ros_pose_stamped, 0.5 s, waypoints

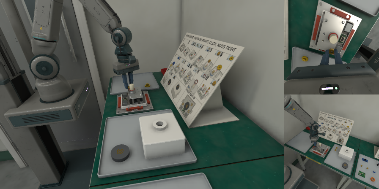R 431 -64 72, 0 0 -100, -90 -43 0, 16. Base. Camera 447 -750 376, 6 88 -47, 99 -11 -9
pose: {position: {x: 0.4308, y: -0.0640, z: 0.0719}, orientation: {x: 0.845, y: -0.535, z: 0.002, w: 0.000}}
gripper: {position: 0.0165}
base: {forward: 0.0000, left: 0.0000, turn_left: 0.000}

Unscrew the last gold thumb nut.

pose: {position: {x: 0.4309, y: -0.0639, z: 0.0718}, orientation: {x: 0.843, y: -0.537, z: 0.002, w: 0.000}}
gripper: {position: 0.0304}
base: {forward: 0.0000, left: -0.0001, turn_left: 0.000}
